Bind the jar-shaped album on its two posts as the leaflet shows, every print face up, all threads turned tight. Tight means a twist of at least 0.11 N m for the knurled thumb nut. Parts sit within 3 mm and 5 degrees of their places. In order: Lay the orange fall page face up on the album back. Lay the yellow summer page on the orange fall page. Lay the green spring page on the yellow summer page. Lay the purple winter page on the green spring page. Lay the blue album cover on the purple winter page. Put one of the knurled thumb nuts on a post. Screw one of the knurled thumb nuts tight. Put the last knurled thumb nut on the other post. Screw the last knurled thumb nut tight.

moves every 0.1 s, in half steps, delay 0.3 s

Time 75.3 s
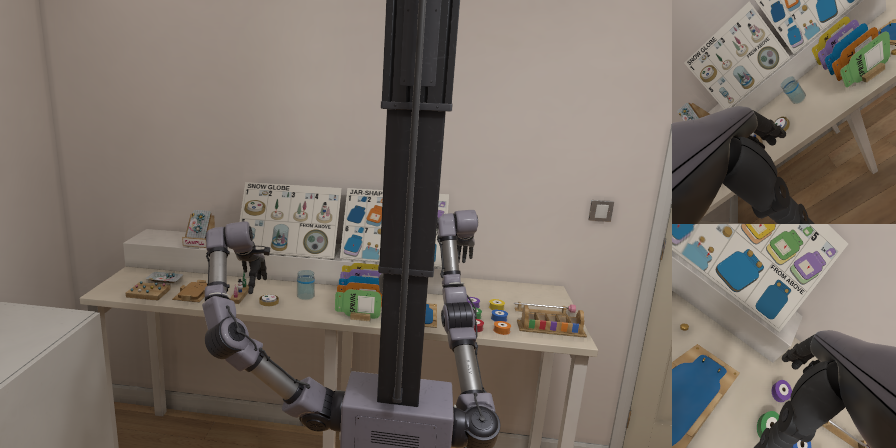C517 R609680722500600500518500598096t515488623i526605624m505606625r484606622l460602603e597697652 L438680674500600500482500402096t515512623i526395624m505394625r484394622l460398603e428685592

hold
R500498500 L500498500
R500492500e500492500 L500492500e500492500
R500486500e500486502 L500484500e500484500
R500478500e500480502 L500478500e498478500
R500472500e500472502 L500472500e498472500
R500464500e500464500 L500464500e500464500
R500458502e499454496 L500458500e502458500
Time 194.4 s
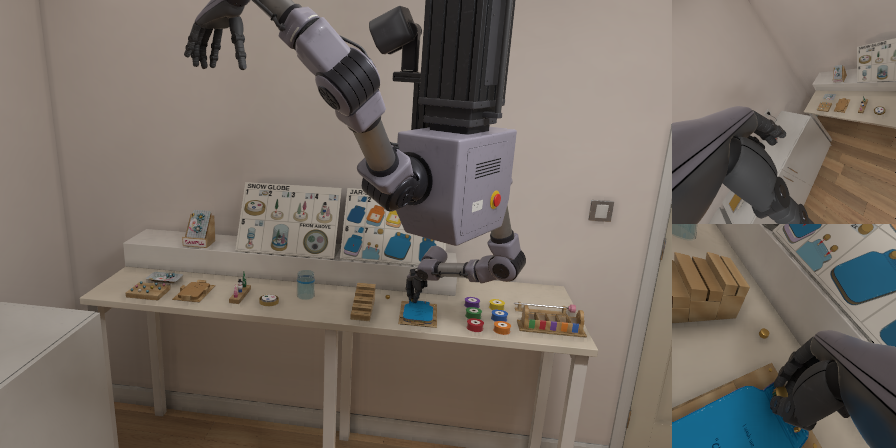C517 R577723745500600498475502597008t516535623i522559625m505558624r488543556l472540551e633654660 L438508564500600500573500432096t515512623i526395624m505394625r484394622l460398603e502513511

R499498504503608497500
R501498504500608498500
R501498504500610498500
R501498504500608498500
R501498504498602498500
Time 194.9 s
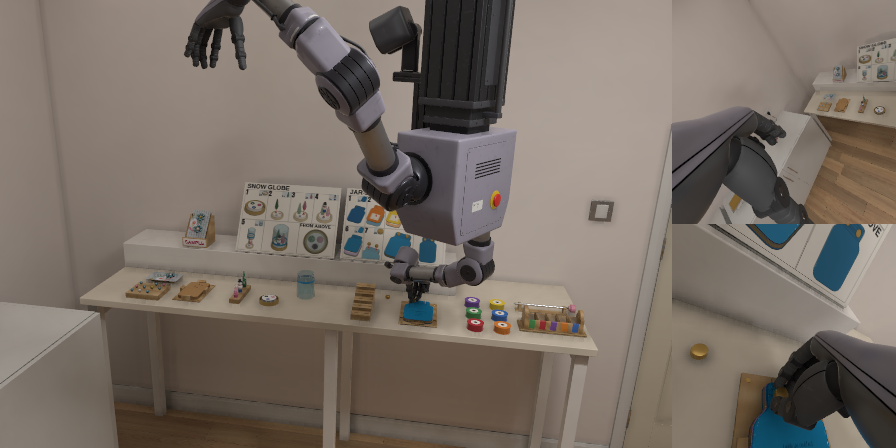C517 R577724745499600500569500573008t515535623i521558624m505558624r488543555l472540551e609658660 L438508564500600500573500432096t515512623i526395624m505394625r484394622l460398603e502513511

R501498504498598498500
R502498502498580498500
R502496502498562498500t504522491i499489496m500492496
R502496502498538500500t502511496i500494498m500496498
Rt500499500i500499500m500499500
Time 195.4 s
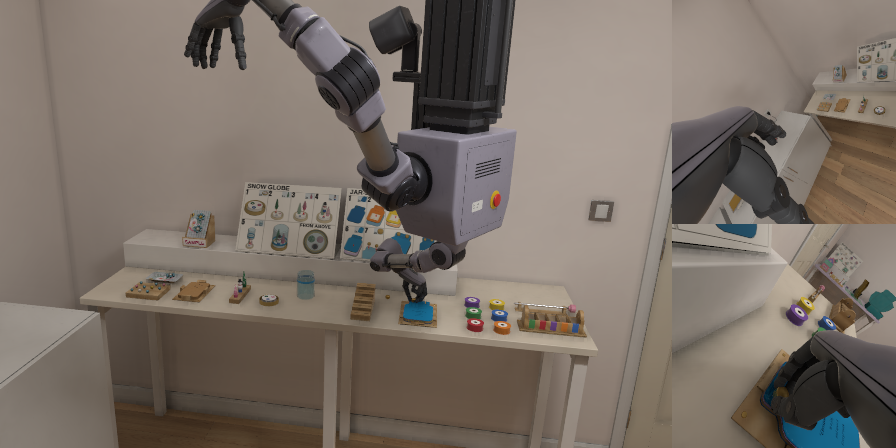C517 R577724746500600501599500487008t515536623i521558624m505559624r488543555l472540551e590652679 L438508564500600500573500432096t515512623i526395624m505394625r484394622l460398603e502513511

R500498500500496500500i500500499m500499500
R500496502500480498500i500501500m500500499
R500496502500460500500t501500500m500501500
R500496502500438500500i500501500
R498498498500418500500t500497500i500503500m500502500
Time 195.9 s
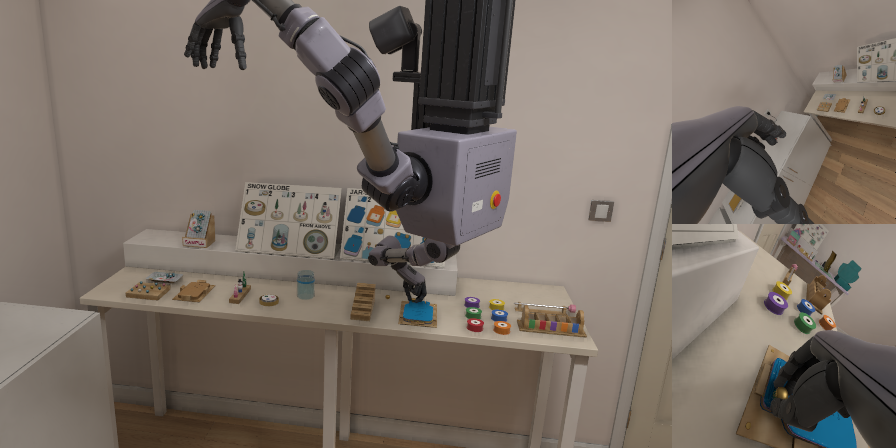C517 R577723746500600500595500469012t514533624i522560624m505560625r488543555l472540551e587649685 L438508564500600500573500432096t515512623i526395624m505394625r484394622l460398603e502513511

R498500498500402500500i500502500m500502499
R500502498500394500500i500501500m500502499
R500500498500392500500t500498500m500501500r500499503l500499502
R500500498502390500500i500502500m500501501r500499505l501498505
R500502498502392502500i500502501m500501501r500499505l501498506
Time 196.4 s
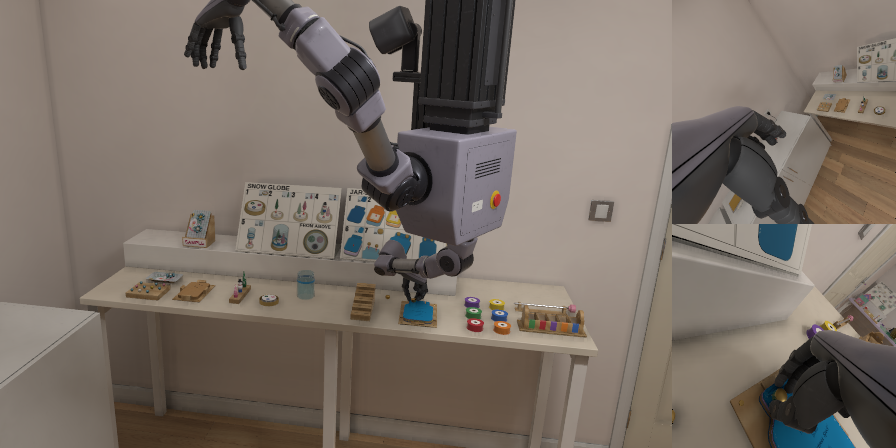C517 R577722746500600499593500537017t515531624i522562624m505563624r488543555l472540551e595655672 L438508564500600500573500432096t515512623i526395624m505394625r484394622l460398603e502513511

R500500498500390502500i500502501m500501501r500499505l500499505
R502500498500390502500t500499501i500501501r500499505l500500504
R502500498502390502500i500501500r500498504
R502500498502392502500r500499503
R500500498499394504500
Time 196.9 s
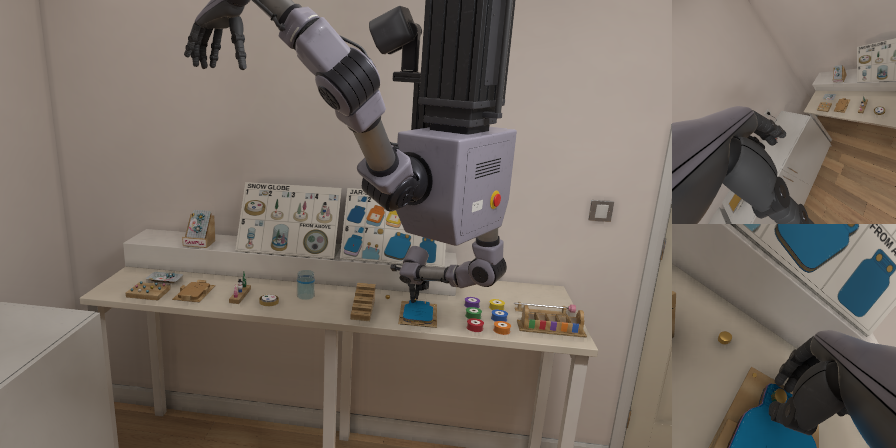C517 R577722745501600499517501599020t515529624i522565625m505565625r488542562l473538557e617657657 L438508564500600500573500432096t515512623i526395624m505394625r484394622l460398603e502513511

R500498500497398503500
R502498502498400502500
R502500500498404502500
R502500500498400502500
R502496502498398502500
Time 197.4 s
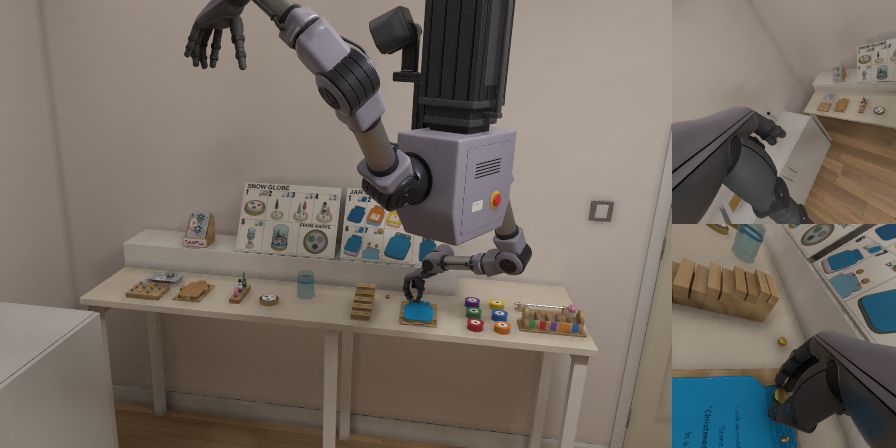C517 R577723745502600500428501569022t515528625i522565625m505565625r489541566l473538559e639650665 L438508564500600500573500432096t515512623i526395624m505394625r484394622l460398603e502513511

R500496502495394503500
R500496502495390503500
R500496502496390501500
R500498500496394499500
R498500500496392499500
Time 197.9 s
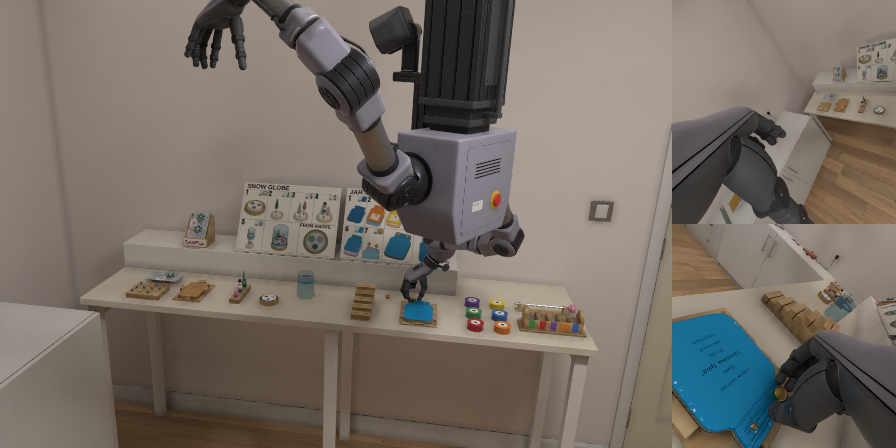C517 R578723745501600501402502480022t515528625i522565625m505565625r489541566l473538559e639643685 L438508564500600500573500432096t515512623i526395624m505394625r484394622l460398603e502513511

R498500502496400499500
R496500499496414499500t500502500i500498500m500499500
R498500498498430498500t501505499m500498500
R498500498498450498500t501510497i500496499m500496498r500500498l500500498
R498500500498474498500t501500500i500499500m500499500r500499500l500499500
